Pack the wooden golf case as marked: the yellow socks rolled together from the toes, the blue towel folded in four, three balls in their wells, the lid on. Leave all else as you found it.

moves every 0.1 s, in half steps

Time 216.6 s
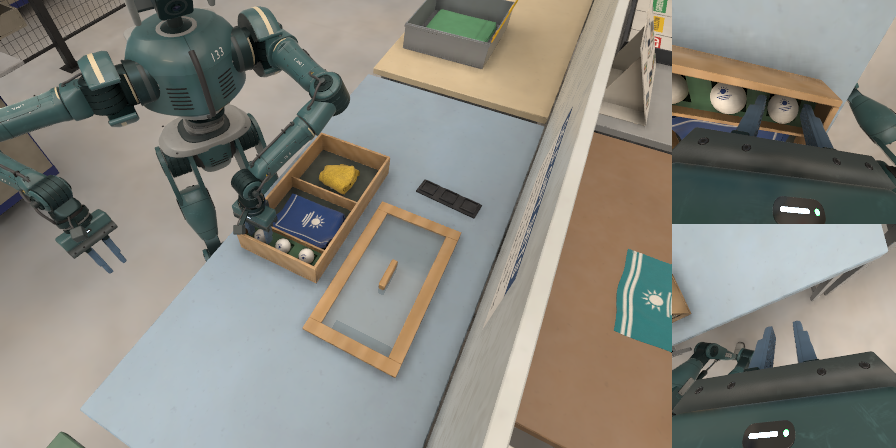C552 R365710385533591474437500423026e283656440 L442738426500600500412500548049e493655473

R509500500 L506416499
L513406495500500500504e512444514
L527424491497490499500
L539450487494478497509
L548474484491470496500
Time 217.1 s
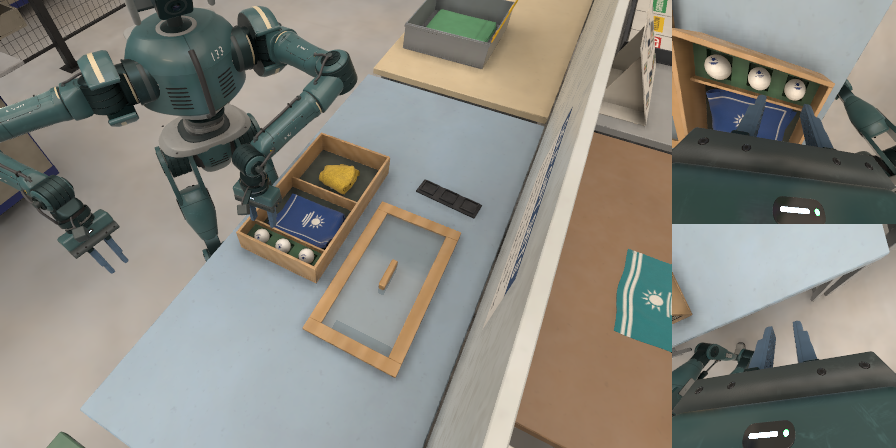C552 R366710385533591474437500423026e284656439 L449719424501600496408503539049e497644478

L554488481489466497514
L558498481489466497500
L564504479488466495514
L566506479488464495500
L563506478489464497505
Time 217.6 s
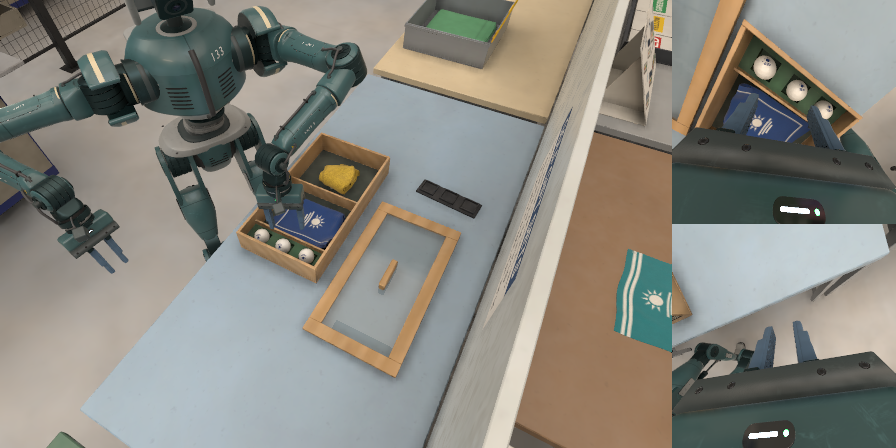C552 R365710385533591474437500423026e284656439 L466719418507599487401508506073e503642483

L566508479489466497500e513496515
L568508478486466496505
L566504479486466496500
L564504479489464497506
L567506480489464497500
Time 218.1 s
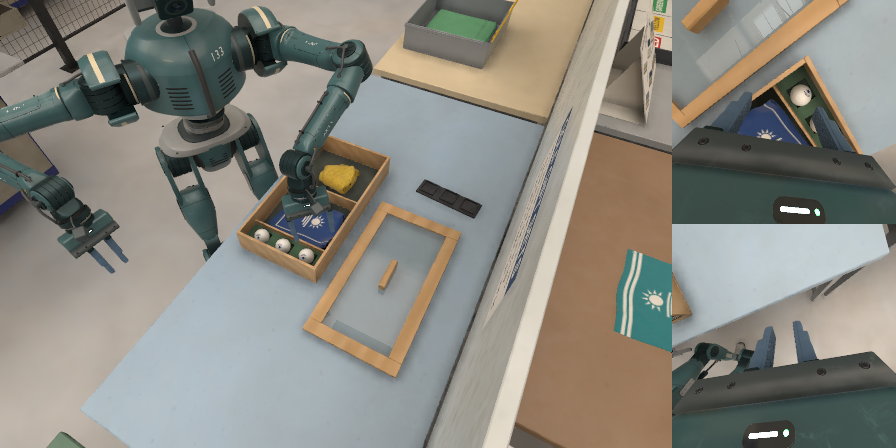C552 R365710385533591474437500423026e284656439 L484721412516597480405510472085e507643487

L566506479488466495505
L567506480488466495500
L567506480486464496505
L567506480486464496500
L566506479489466497506e497506495
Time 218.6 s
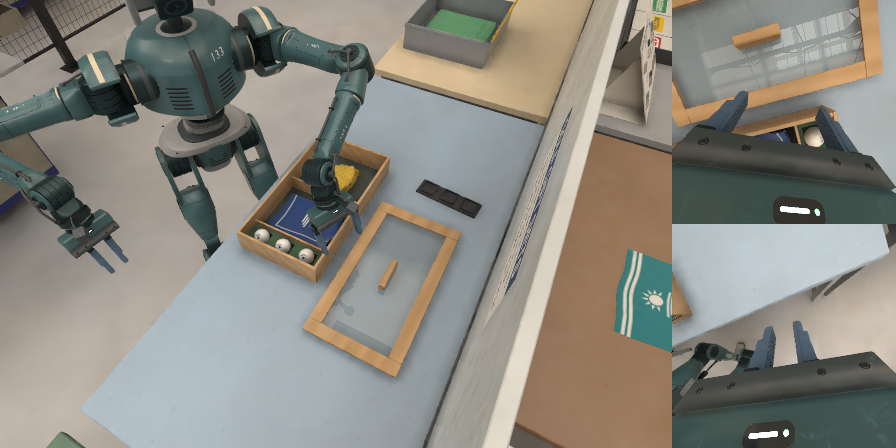C552 R365710385533591474437500423026e284656439 L502723407527593476420508441099e509646489

L564504479489466497500
L564504479488466495505
L568506482488464495500
L565504481488466495503
L555504483489472497500
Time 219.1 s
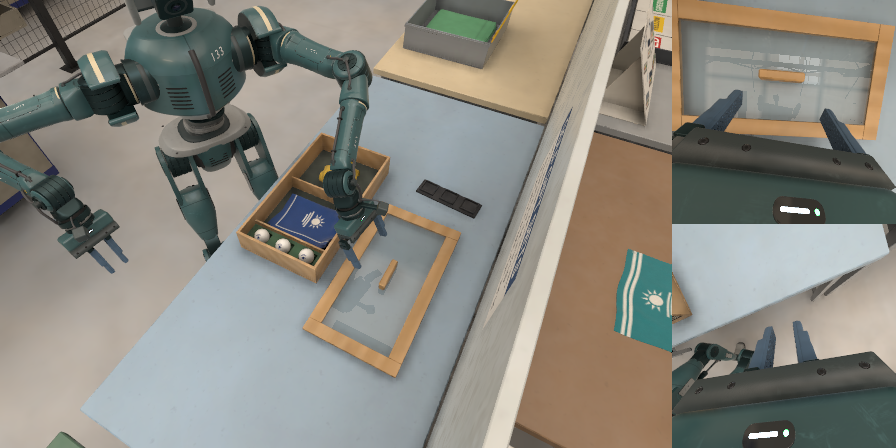C552 R365710385533591474437500423026e284656439 L520724402538590477443503418109e507649486

L541502488492478498500
L528502493495486499500
L518500495496492498500
L508500498499496498500
hold
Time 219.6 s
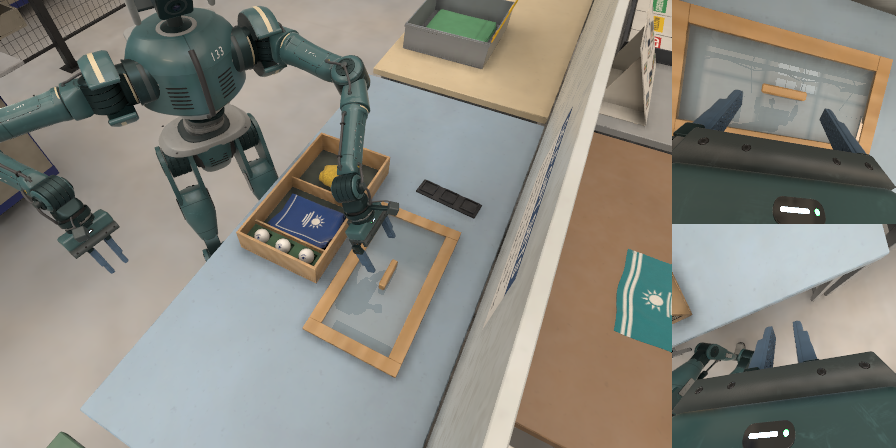C552 R365710385533591474437500423026e284656439 L526724401541588477451500413109e506652485

hold
L509520492
L519540485
L526556481499498498500e474540475
L528560480
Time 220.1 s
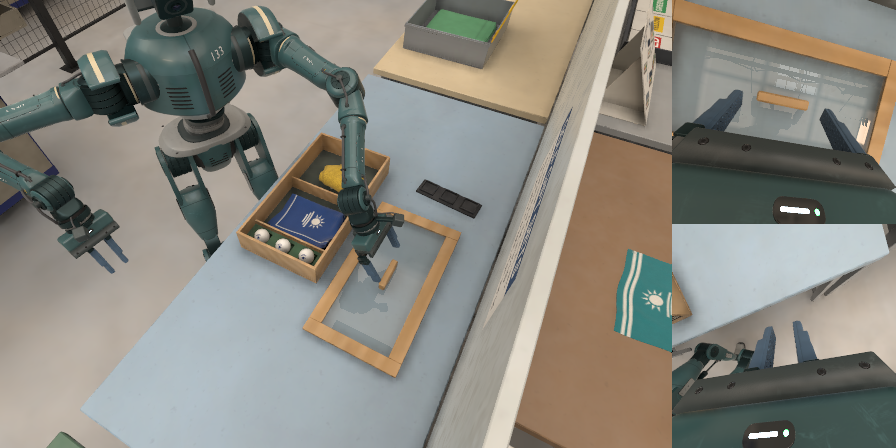C552 R366710385533591473437500423026e284656439 L530733398542588478452501412109e503658481

L519556485
L508548493
L503540498
L502534499
L500522500
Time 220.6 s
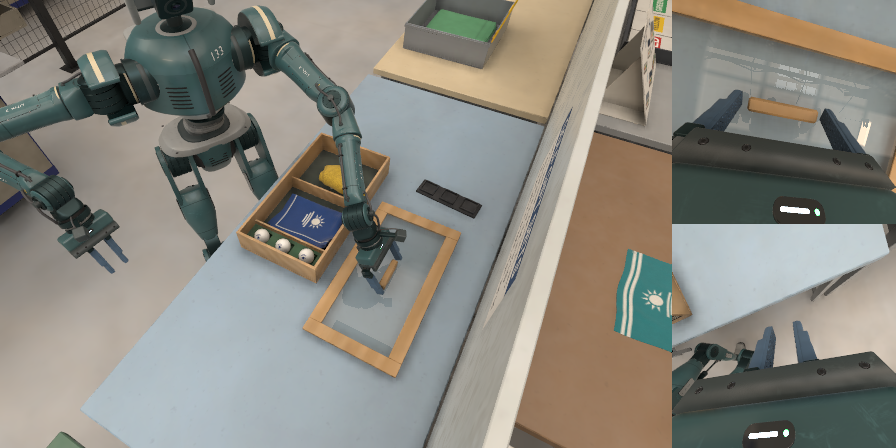C552 R365710385533591474437500423026e284656439 L532745396542588478452501412109e497668477

hold
hold
L500498500500500500461
hold
L500500500
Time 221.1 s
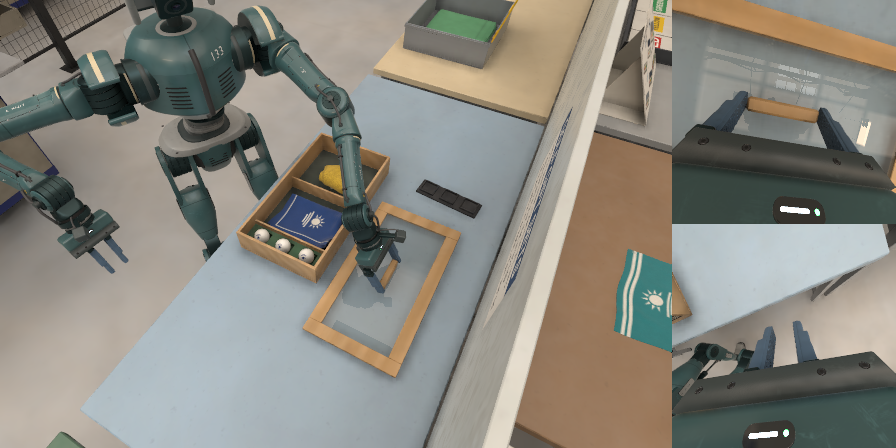C552 R365710385533591474437500423026e284656439 L532745396542588478452500412091e496669477

hold
hold
hold
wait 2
L500478500
L500452500
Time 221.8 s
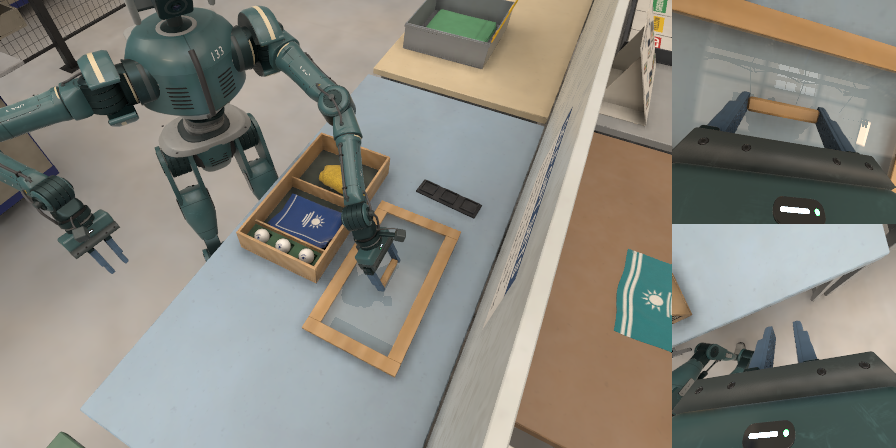C552 R366710385532591474437500423026e284656439 L532743397542588478452501412090e497668478

L502428499
L500418500e520442511
L500418500
L500422500
L498434501
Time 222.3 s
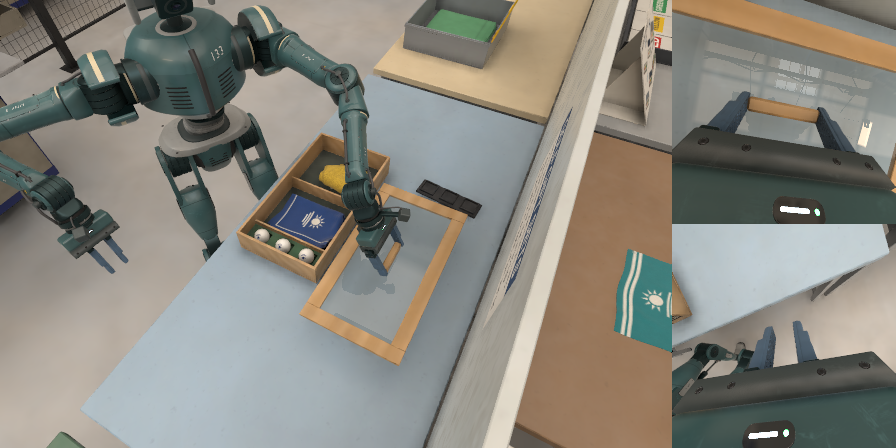C552 R366710385532591474437500423026e284656439 L532723396542588478452501412090e502655481

L499444498
L499468498
L500486500
hold
hold
B500500505
